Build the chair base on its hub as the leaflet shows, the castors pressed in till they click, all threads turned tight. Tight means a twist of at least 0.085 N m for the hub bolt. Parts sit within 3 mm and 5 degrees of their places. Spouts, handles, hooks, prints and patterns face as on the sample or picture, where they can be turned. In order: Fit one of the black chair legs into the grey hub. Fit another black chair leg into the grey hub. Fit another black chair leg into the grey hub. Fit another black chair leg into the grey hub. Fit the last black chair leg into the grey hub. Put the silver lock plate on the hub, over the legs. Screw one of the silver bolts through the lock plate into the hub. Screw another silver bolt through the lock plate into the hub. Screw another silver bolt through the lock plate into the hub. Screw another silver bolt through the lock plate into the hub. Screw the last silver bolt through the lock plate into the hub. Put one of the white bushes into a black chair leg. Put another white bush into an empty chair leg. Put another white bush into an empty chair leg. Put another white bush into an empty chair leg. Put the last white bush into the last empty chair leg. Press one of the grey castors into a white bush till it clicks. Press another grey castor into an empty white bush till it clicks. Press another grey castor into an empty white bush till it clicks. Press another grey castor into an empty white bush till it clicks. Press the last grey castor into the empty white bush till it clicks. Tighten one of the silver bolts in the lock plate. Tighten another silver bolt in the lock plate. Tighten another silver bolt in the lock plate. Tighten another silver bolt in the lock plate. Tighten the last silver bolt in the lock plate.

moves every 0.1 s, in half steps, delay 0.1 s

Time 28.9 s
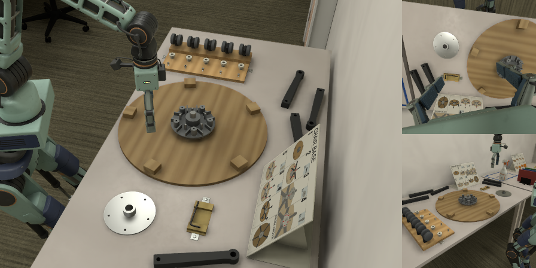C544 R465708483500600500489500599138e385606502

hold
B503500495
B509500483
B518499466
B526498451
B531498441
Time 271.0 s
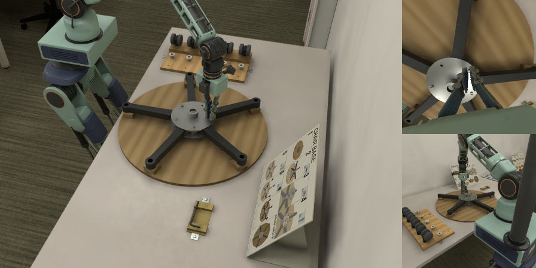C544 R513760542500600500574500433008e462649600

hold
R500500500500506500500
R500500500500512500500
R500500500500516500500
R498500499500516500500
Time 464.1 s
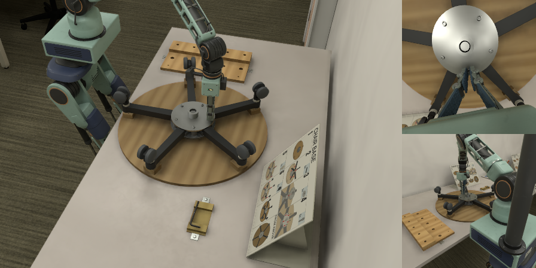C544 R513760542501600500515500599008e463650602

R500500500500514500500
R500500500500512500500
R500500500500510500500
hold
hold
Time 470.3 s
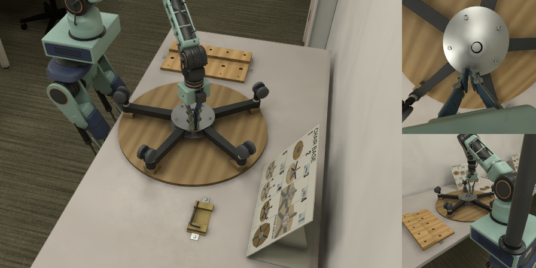C544 R498760529500600500584500554008e463651600

R502500501500510500500
hold
hold
R502500501500506500500
R502500501500510500500
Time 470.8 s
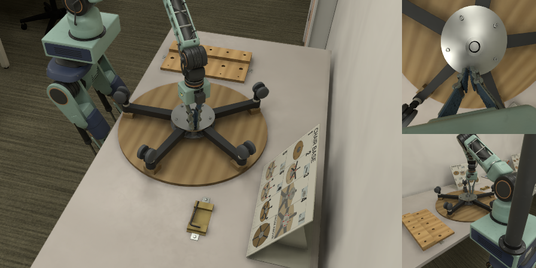C544 R498760529500600500588500548008e463651601

R502500501501514498500
R502500501501514498500
R502500501500514500500
R502500501500514500500
R502500501500514500500
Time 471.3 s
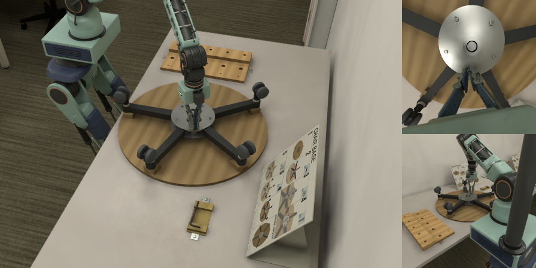C544 R497760529500600500592500539008e463652601

R502500501500514500500
hold
hold
R502500501501502498512
hold
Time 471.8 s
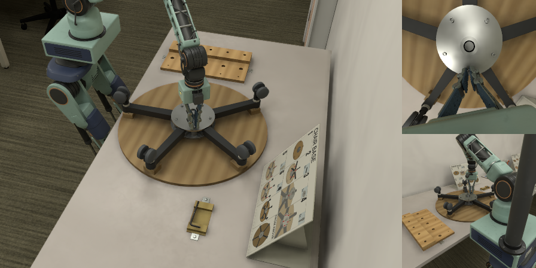C544 R497760529500600500595500531008e464652601

R500500500500502500500
hold
R498498499
R500488500
R495478504500502500500
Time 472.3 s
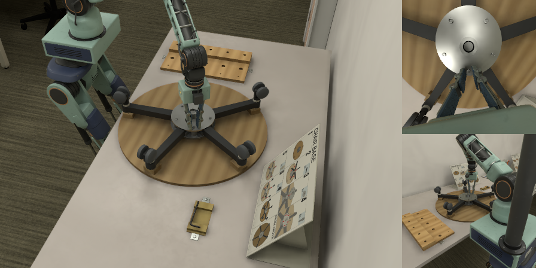C544 R498760530500600500595500531020e464652601

R477474514500514500500
R457478527500526500500
R442488539500534500500e491460541
R436500542502536501500e492466542
R448512534502530501500
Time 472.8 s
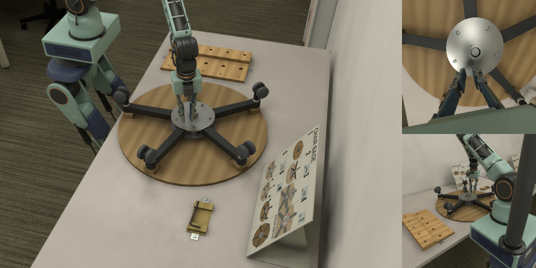C544 R489755535501600499599499514020e461644608

R466518521499520502500
R485514509
R496506502502502501500
hold
hold
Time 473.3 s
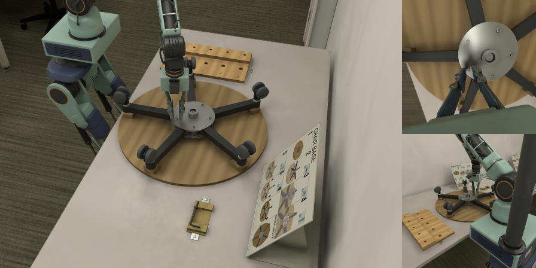C544 R481758540501600499600499498020e461641612

hold
hold
hold
R500510500500500500497
R500516500
R500512500
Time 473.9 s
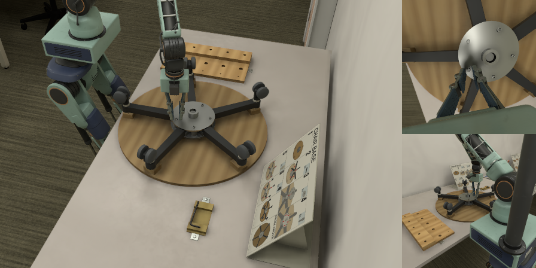C544 R481759540500600500600500498018e461641611

R502504501
hold
R500500500498500499483
R500500500
hold
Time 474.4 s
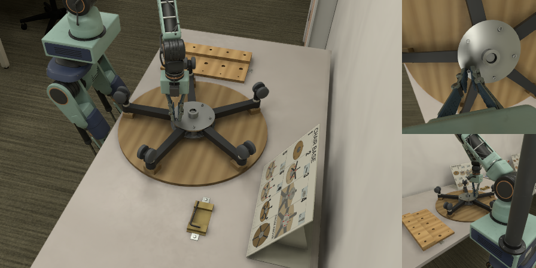C544 R481760540501600499600499498009e461642611

hold
hold
hold
hold
hold
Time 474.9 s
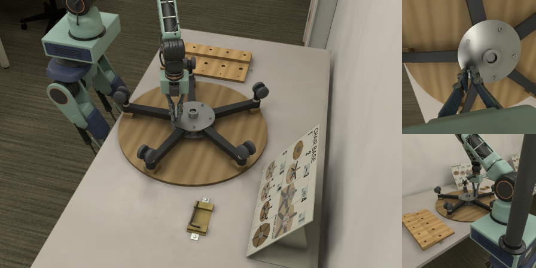C544 R481760540501600499600499498008e461642611

R502500501500506500500
R502500501500512500500
R502500501500516500500
R502500501500518500500
R502500501500516500500
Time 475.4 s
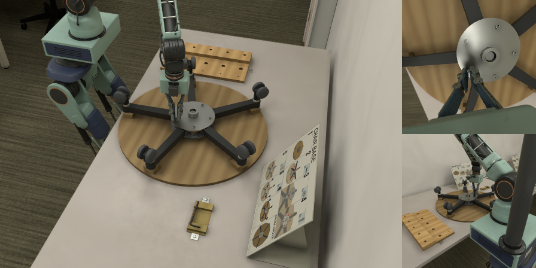C544 R481760540500600499599500489008e462642611

R502500501500516500500
hold
hold
R502500501500508500500
R502500501500514500500
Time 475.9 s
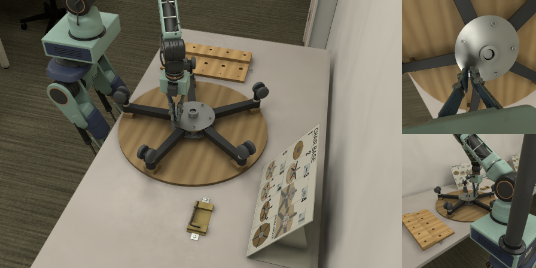C544 R481760540500600499598500481008e462643612

R502500501500516500500
R502500501500514500500
R502500501500514500500
R502500501501516498500
R502500501501516498500
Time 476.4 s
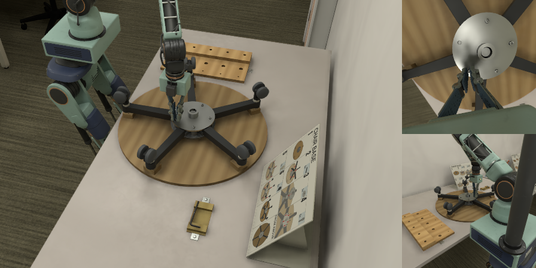C544 R481760540500600499595500469008e463644613

R502500501500516500500
R502500501500516500500
R502500501500516500500
R502500501500516500500
R502500501500514500500
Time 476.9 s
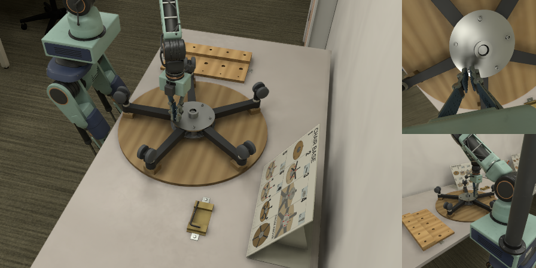C544 R481760540500600499590500456008e464645613

R502500501501510498500
hold
hold
R502500501500508500500
R502500501500512500500
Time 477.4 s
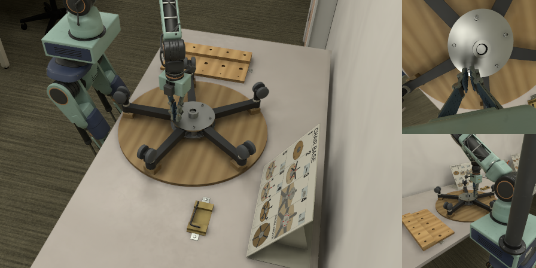C544 R481760540500600500588500452008e464645613

R502500501500514500500e506508506
R502500501500514500500
R502500501500514500500
R502500501500514500500
hold
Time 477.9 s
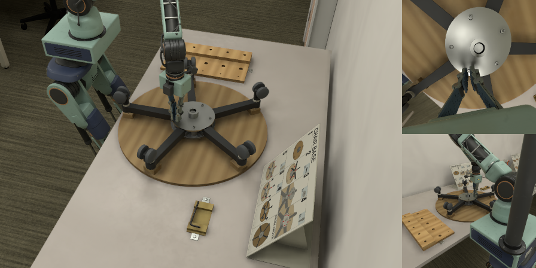C544 R481760540500600500582500443008e465646614

R502500501499506497500
hold
R502500501500502500500
hold
hold
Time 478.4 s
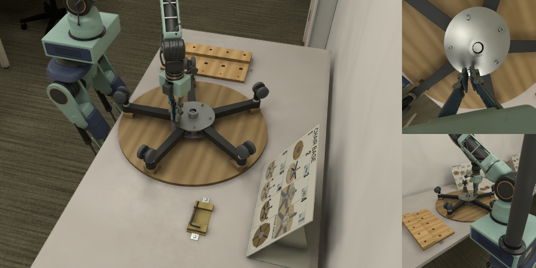C544 R481760540500600499580500440008e465646615

R502500501500502500512
hold
R500500500500500500500
hold
R498498499
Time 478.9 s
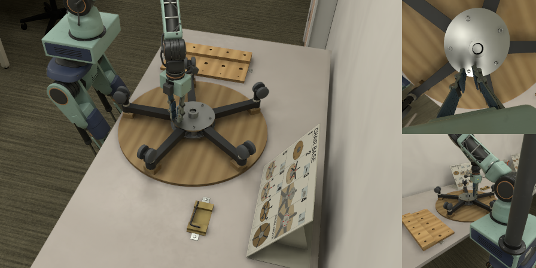C544 R481760540500600499580500440020e465646615

R500488500
R500478504500504500500
R506474525500514500500
R513478551500524500500
R520490569500532500500e503490563
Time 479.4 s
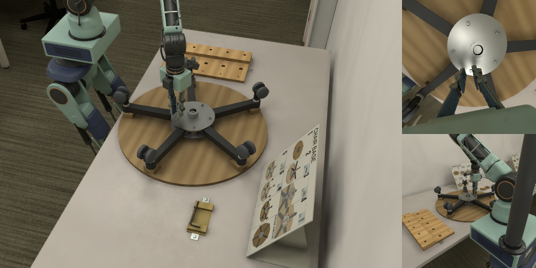C544 R482756544500600499575499434020e464644618

R520502574500536500500e505498567
R515514559502528501500e507504549
R510518537502518501500
R505514515
R501506506500502500500
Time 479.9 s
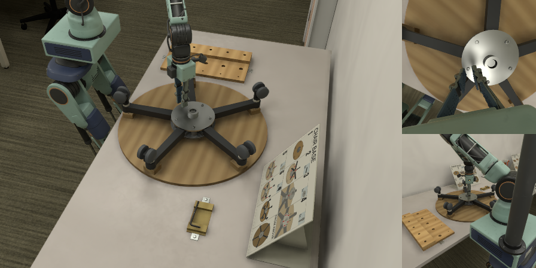C544 R486758559500600499557500418020e465643631

hold
hold
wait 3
R500508500501500498497
R500516500
R500514500
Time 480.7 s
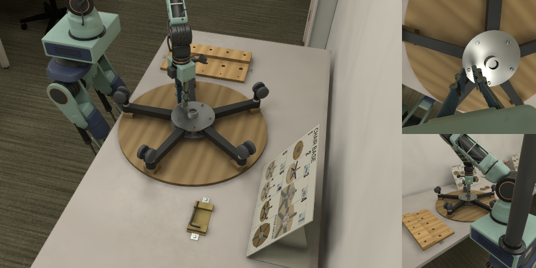C544 R486759559501600500557499418020e465643632

hold
hold
R500500500500500500483
hold
hold
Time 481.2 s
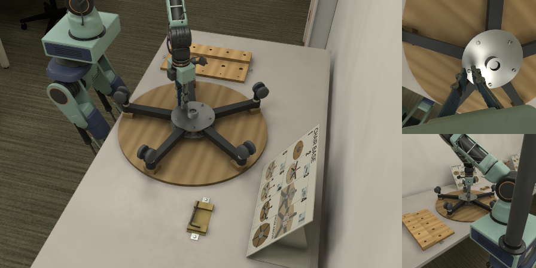C544 R486760559501600500557499418011e466644631

hold
hold
hold
hold
hold
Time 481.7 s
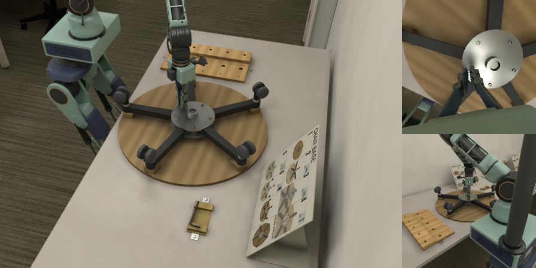C544 R486760559501600500557499418008e466644631

R500500500500506500500
R500500500500514500500
R500500500500516500500
R500500500500516500500
R500500500500516500500
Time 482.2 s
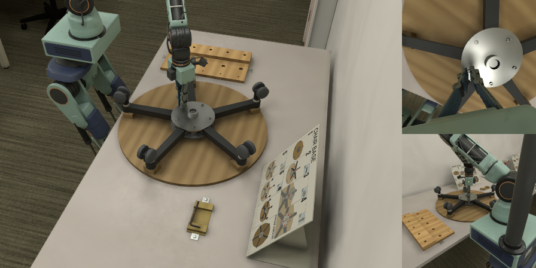C544 R486760559501600500551499414008e466645631

R500500500500514500500
R500500500500510500500
hold
hold
R500500500500506500500
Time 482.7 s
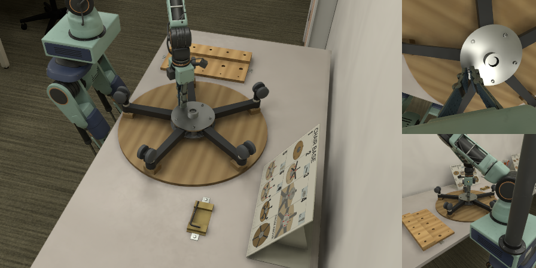C544 R486760559501600500542500409007e466645632

R500500500500512500500
R500500500500516500500
R500500500500516500500
R500500500500516500500
R500500500500516500500
